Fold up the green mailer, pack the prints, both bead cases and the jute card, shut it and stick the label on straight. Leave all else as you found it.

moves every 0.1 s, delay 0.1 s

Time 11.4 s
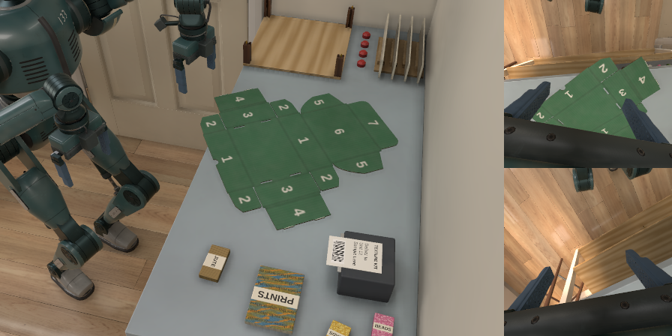C546 R404718457500600500553500585110e343673414 L463701521500600500553500585110e461659595

hold
R500497500 L500497500
R500491500e500491500 L500491500e500491500
R500485500e500484500 L500484500e500483500
R500484500e500482500 L500484500e500482500
R500490500e500489500 L500490500e500489500
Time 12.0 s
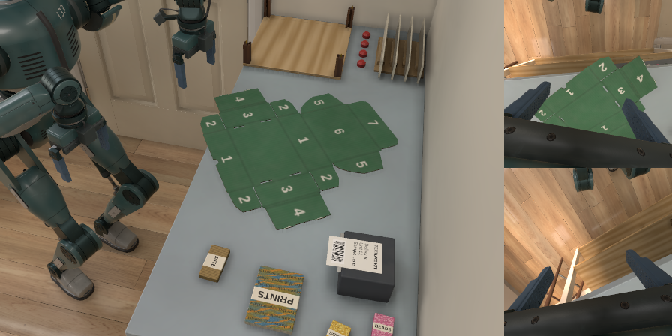C546 R404712457500600500553500585110e343667414 L463695521501600500553500585110e461654595

R500496500
hold
hold
hold
hold
B507500508
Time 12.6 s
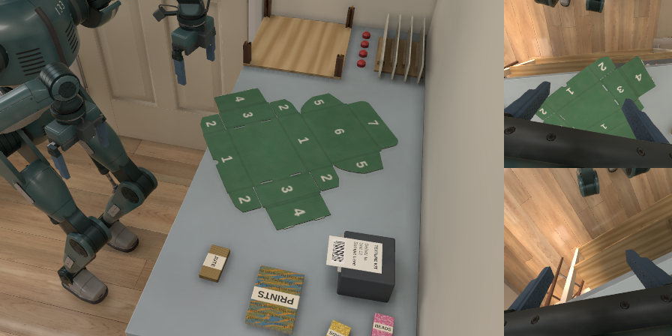C546 R404711457500600500553500585110e343666414 L463695521500600500553500585110e461653595

B519501523
B534503540
B545505554
B553506563
B556507566
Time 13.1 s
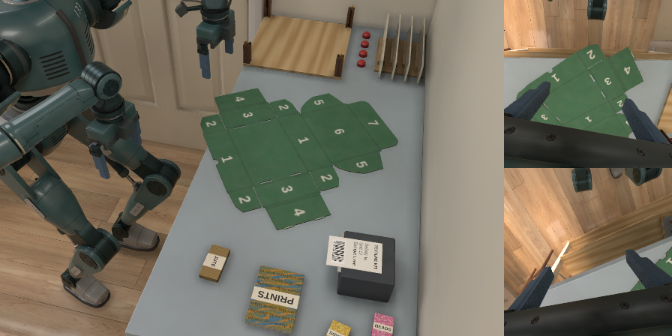C546 R433711459500600500539500592110e380666407 L483695532501600500539500592110e469653604

B555506565
B549506559
B539504548
B527503532
B512501515
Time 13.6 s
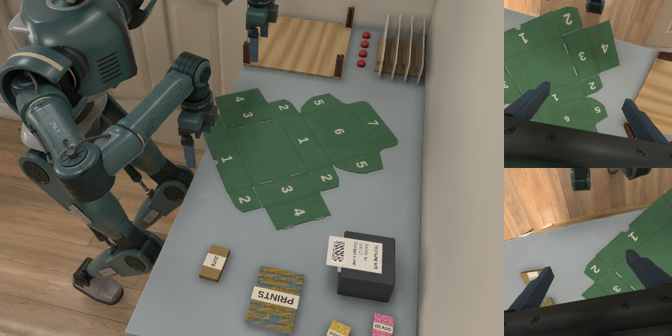C546 R471711469500600500520500598110e429666407 L505695550500600500520500598110e477653618

hold
hold
hold
hold
hold
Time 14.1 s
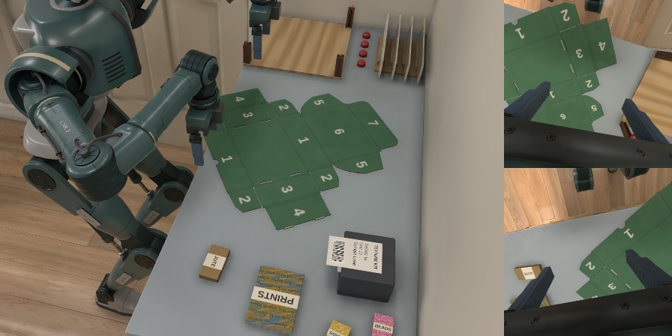C546 R471711469500600500520500598110e429666407 L505695550500600500520500598110e477653618

hold
hold
Le504512499
Le507521498
Le508523496
Le507522496
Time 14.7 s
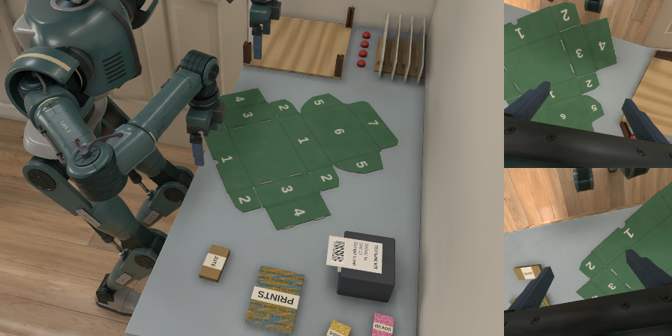C546 R471711469500600500520500598110e430666407 L505695550500600500520500598110e479660617

Le506522496
R502502501500503500480 L507500498499501496460e505521496
R509506506500516500500 L532497493497504482460
R517510510500529500500 L555492487496508468460
R520512512500534500500 L562484484496511462460
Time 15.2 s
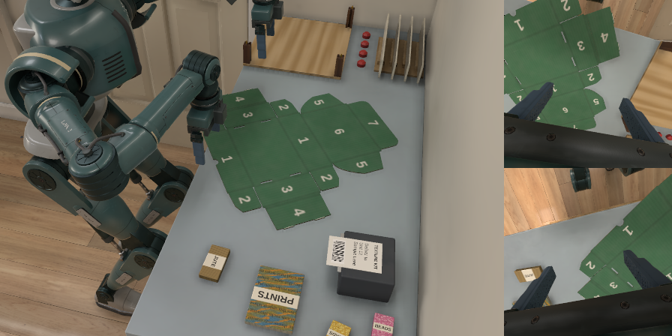C546 R474713471500600500535500594095e433667409 L514694548518598497523499597092e481667616

R520512512500535500500 L558476482497514460460
R521512512500535500500 L550468479498516461460
R520512512500534500500 L542462476499518462460e497497506
R520512513500534500500 L533458473501520463460
R520512513500535499500 L523456471502522464460
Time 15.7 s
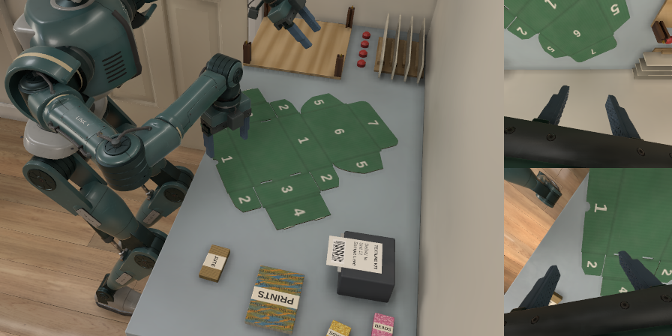C546 R485720478500600500585501553090e442669417 L541678538574564481542478588047e480666617

R520512512500535499500e514501515 L511457467504524465460
R521512512500535500500 L500459464505525466466
R521511512500535500500 L487464461506527468500
R520512512500535500500 L477470460508528470500e498500504
R520512512500534499500 L466478460509529472500e497498506
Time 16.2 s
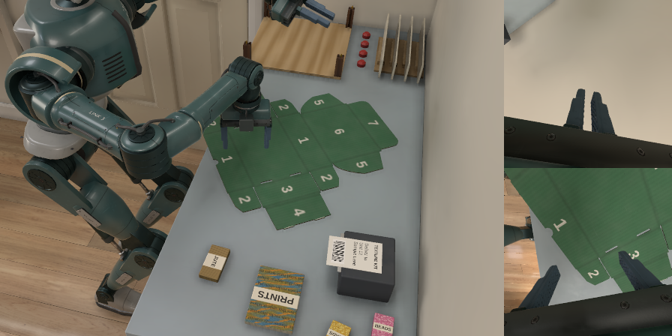C546 R496726484500600499600500490090e450671426 L542657519582517446552440560002e480668619

R520512512500534499500 L457484460509531474500e497496505
R520512512500535500500 L448493463509532476500e496493506
R520512513500535500500 L442499467509532477500
R520512513500534500500 L437507473510533478500
R520512512500534499500 L434512480510533479500
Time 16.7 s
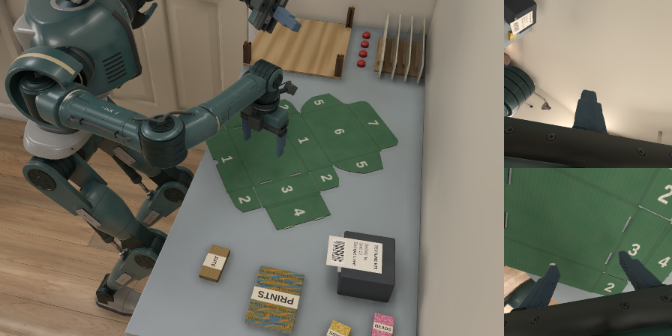C546 R507733491499600500574500432090e457674437 L516652499543500410539410518000e477661621

R520512512500535499500 L432516488509533480500
R518511511500532500500 L432521496509533479500
R511506507500519500500 L434527504510533478500e489468497
L438532511510533477500e492475495
L444537517511532476500
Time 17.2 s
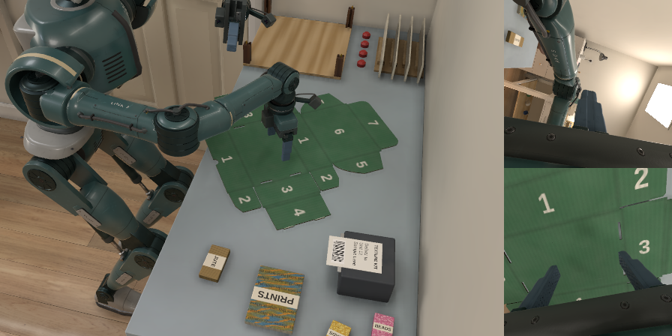C546 R515738496500600500532500405090e460676445 L480663495485513402499401487000e472644621

L453540523511530474500
L462544529512529473500
L471546533512529473500
L481548536513528472500
L491548539514526472500e491479489
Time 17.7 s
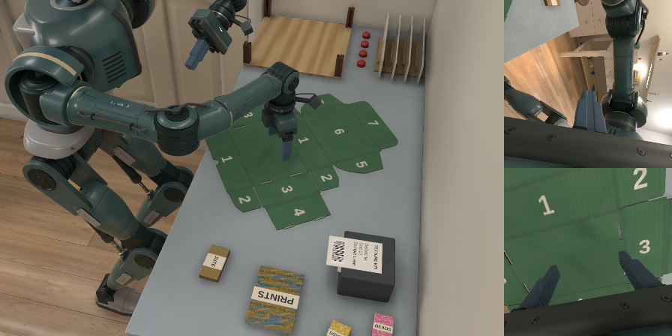C546 R515738496500600500533500405090e460676445 L459686509452549427444419483000e468635618

L501547542515525471500e493485492
R500500500 L510545543516524471500e498496498
L520541544517523470500e502504501
L529536544518522469500e503507503
L538528543519520469500e503506503
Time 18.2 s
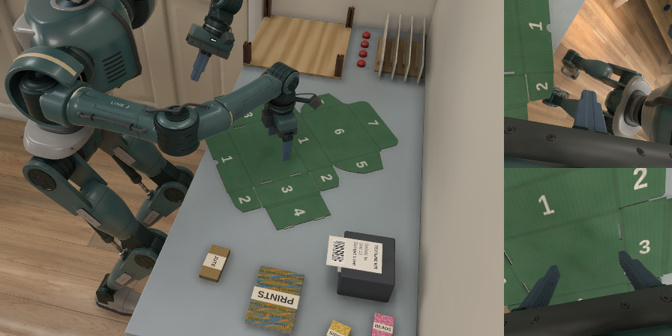C546 R515738496500600500533500406090e460677445 L463710532466589469406465500000e467633617

L542522538518517471500e505506499
L533521518515513477500e510502485
L519525494510508484500e516499466
L503529469505504491500
L492532454
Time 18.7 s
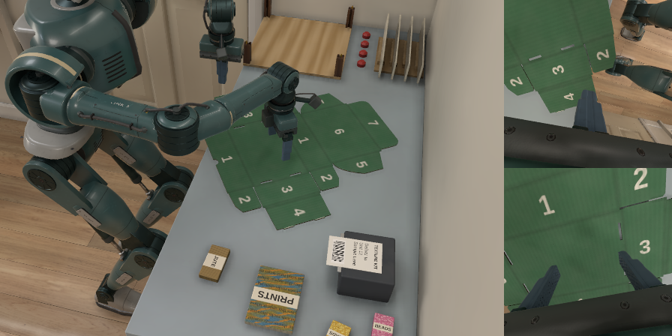C546 R515738496500600500533500406090e460676445 L479724542502600499402502519000e474634604

L488533449
L488530453
L492518471
L497506490
hold
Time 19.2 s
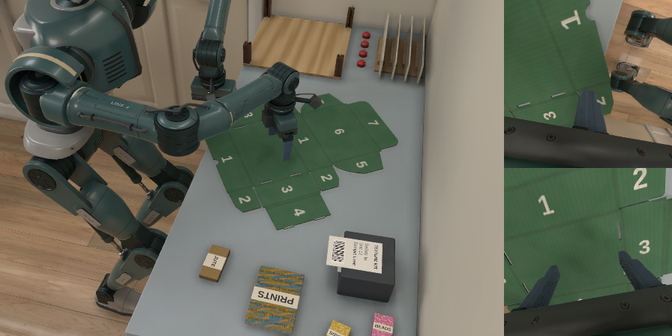C546 R515738496500600500533500406090e460676445 L474738521504600500402504520000e480640582

hold
R497519499 L500500499
R494535499 L500501499
R495534499
R499521500 L499501499
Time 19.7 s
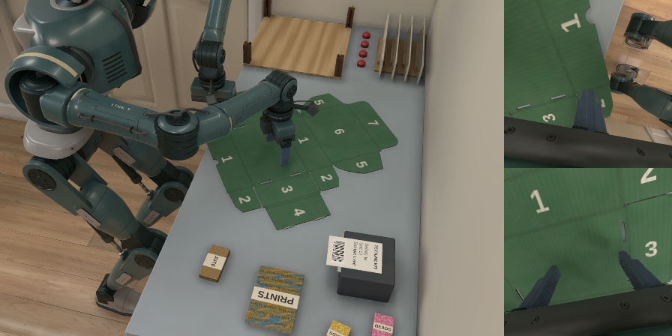C546 R513747496500600500533500406090e459682444 L474738521503600499402504520000e480641582

R500514500 L499501499
R500512500 L500502500
R500512499500505500500 L501502500
R500512497500512501500 L501502499e499498498
R500513495500517501500 L501502499e499499498
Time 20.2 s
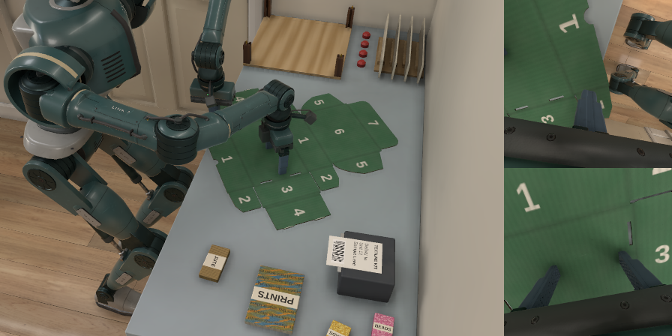C546 R514750496501600500529499404090e460683445 L474738521504600499402504520000e481641581

R499513493501520501500 Le499499499
R498513492501522501500 L501502499
R497513491501522502500 L500502499
R497513491501522502500 L500502499
R496513492501520502500
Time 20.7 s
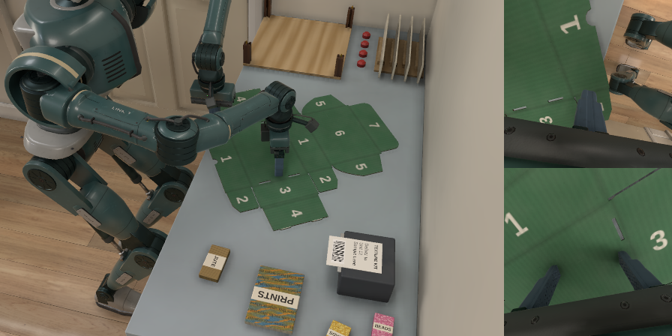C546 R515750494501600499496499400089e459683443 L473739520504600499402504520000e480641580

R497513495501514501500 L501502499
L500502499500499500500
R496513498
L501500499
hold
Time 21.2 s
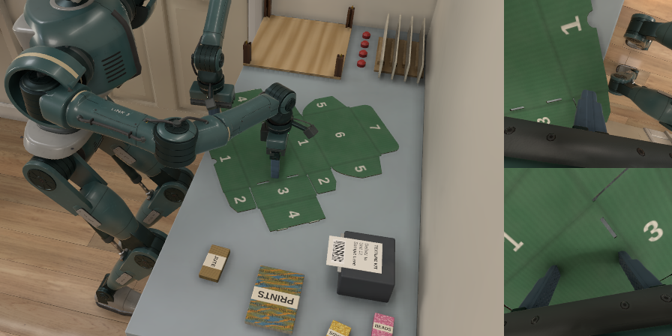C546 R515750493502600499483500401089e459683443 L473740520504600499402504519000e481641580

hold
R496511499 L513504516
R496509499 L525507531
R496507499 L529508537e505518547
R497506499 L528509535e506530550
R497505499 L523513528e503525537
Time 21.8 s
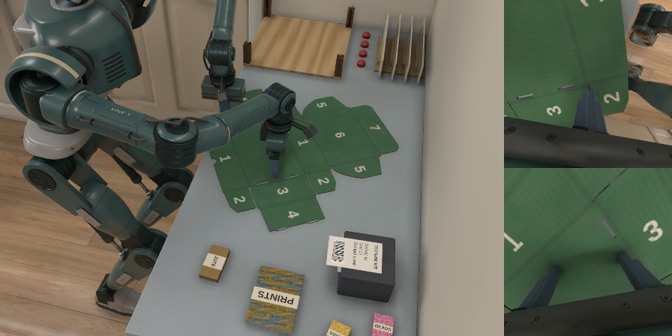C546 R514750493501600499482500402090e459683442 L483743533504600499402504519000e482648598

L516516518e502521521
R498505499 L508517508e504522511
L504516503500500500500
L503511501
L506511502
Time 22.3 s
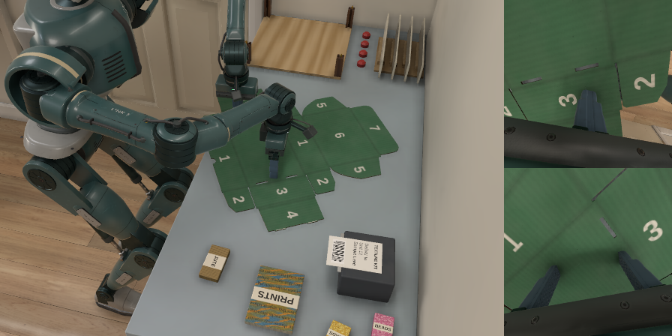C546 R514750493501600500482500402090e459683442 L489749540504600499402504519000e483657604

L517512507
L530512512
L537512515
L539513514
L539513512
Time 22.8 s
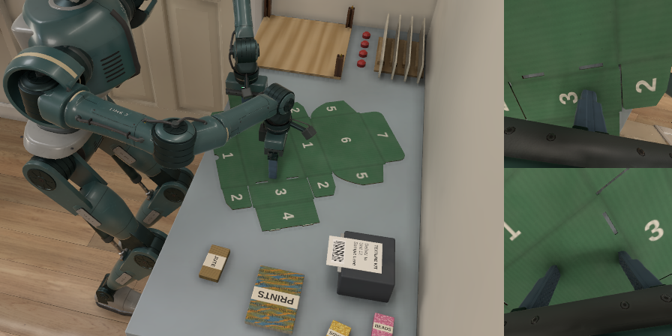C546 R513750492501600499481500402090e459683442 L499749543502600499402503520000e483659608

L540513510
L540513508
L538513506
L532513505
L524511504
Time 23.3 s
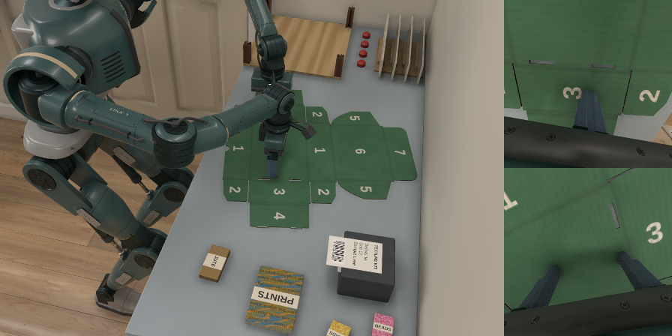C546 R513750493501600499481500402090e459683442 L516749546502600499402502519000e484662606

L514504503e501499496
L503494502e498491501
L486484495500500499500e496485503
L469477484
L458481478
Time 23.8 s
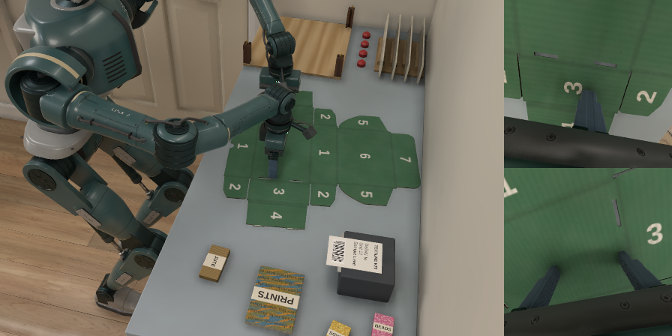C546 R513750493500600500481500402090e459683442 L515744545503600499402503519000e483658606

L453487475
L450493473
L448498471
L447501470e503489468
L451501473500501500500e502490466
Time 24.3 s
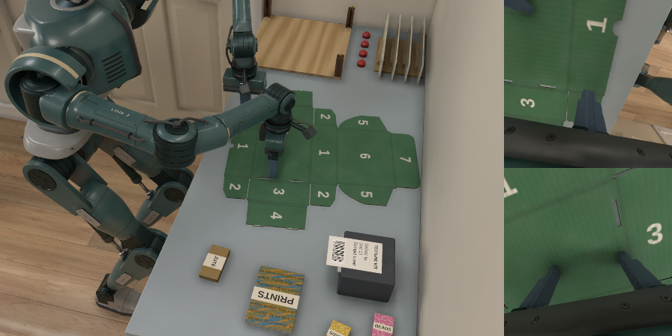C546 R513750493500600500481500402090e459683442 L489739530503600499402503519000e484651596

L469500483
hold
L500501500
hold
R500502499
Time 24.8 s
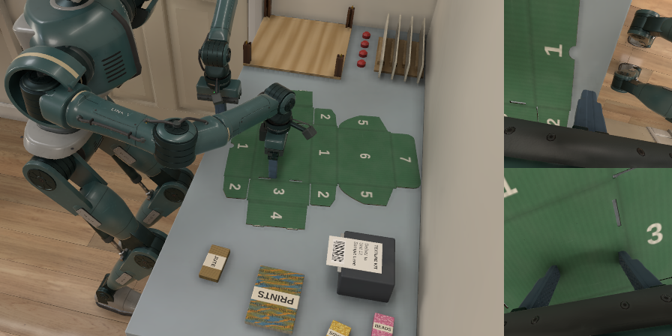C546 R513750493500600500481500402090e459683442 L478739524504600499402504520000e484649590

R500487500
R500472500500500500500
R501475501
R500490501
hold
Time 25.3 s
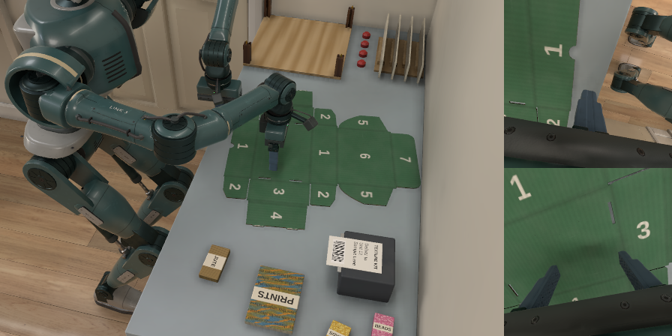C546 R514742493501600499481500402090e459679441 L478739524503600499402504520000e484649590

hold
hold
B502495507
B506487519
B510480529
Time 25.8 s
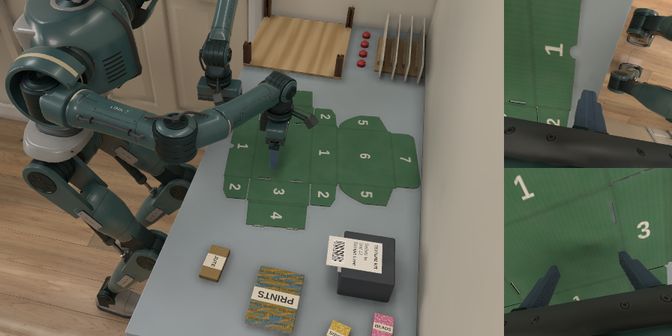C546 R515742494501600499483500401090e461679441 L478739524503600499402504518000e483649590

B511478531
B509482526
B505490515
hold
hold
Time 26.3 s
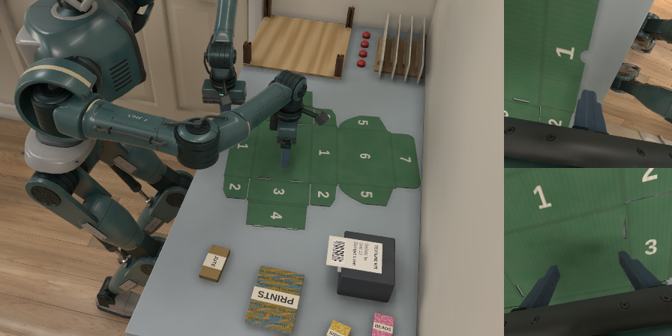C546 R520742495500600500491500400090e470679438 L481739523503600499401503510000e480649589

hold
hold
hold
R502512499500501500500 L500502499
R503522498 L499505497
R502523499 L497516491
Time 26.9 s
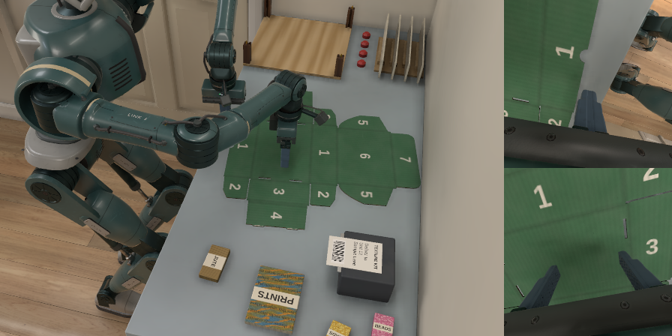C546 R520745495500600499489499401090e470681439 L481740522503600499401504511000e481650588

R501516500 L496524486
R500513500 L497523489
R500513500 L499516496
R500514499 L501510499
L502506500
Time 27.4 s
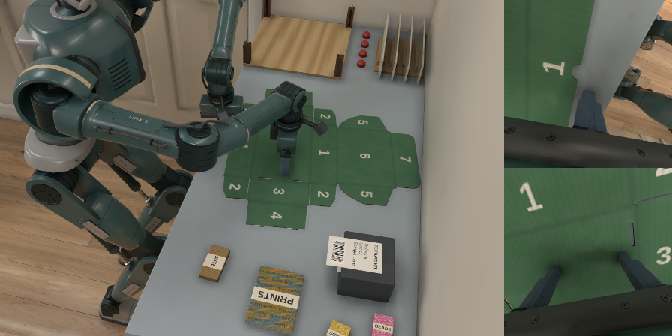C546 R520750495501600499490500401090e470683440 L479750518504600499401504511000e483656582

L507504499
L512505498
L518505498
L522505498
L517504499
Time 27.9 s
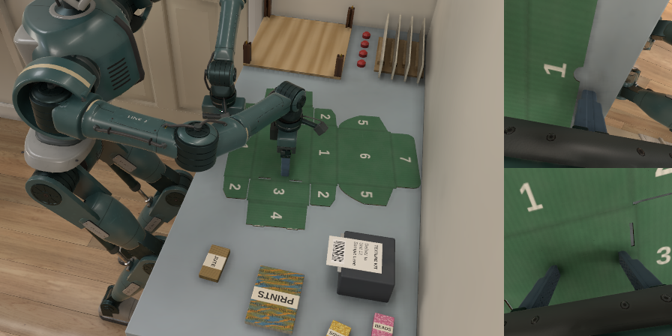C546 R520750495501600499490500401090e470683440 L482750518502600499401502511000e484657582

L513504499
R500514500501500502500
hold
hold
L512498499
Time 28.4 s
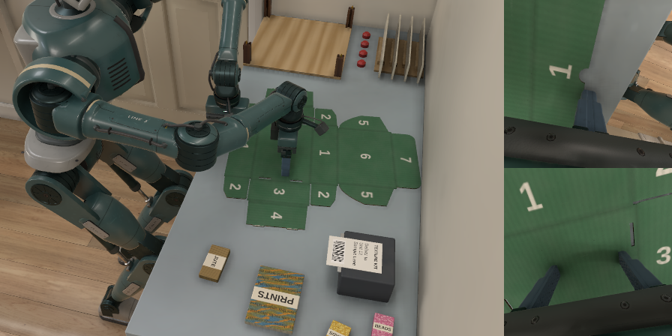C546 R521750495501600500489500401090e470683440 L483750518501600500401501511000e484657582

L512491499
L510484498500500496500
R497514500 L510479497499500494500
L513476497498500492500e493477502
L517475496497500489500e492476502
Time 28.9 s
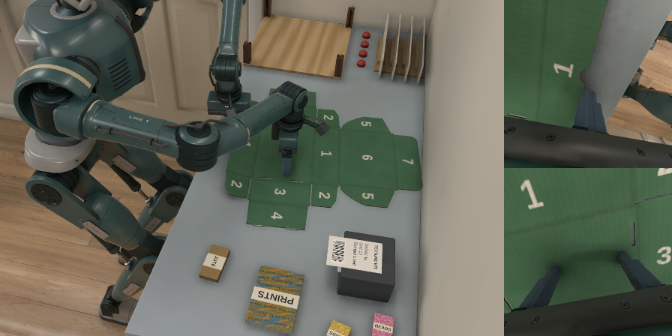C546 R521750495501600500489500401090e470683440 L485743518505600500401505511000e482651583

L523477496494501486500
L527482495491501486500
L531488495489502487500
L533495495489502488500
L533502495490503488500
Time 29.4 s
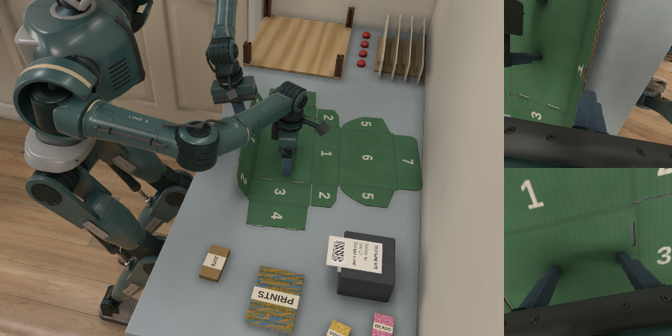C546 R521750495501600500489500401090e470683440 L496733516527595486405529511000e479646590

L532507496490503489500
L529511497490503490500
L526515497491503490500
L522519498492503491500
L518522498494503493500e504522507
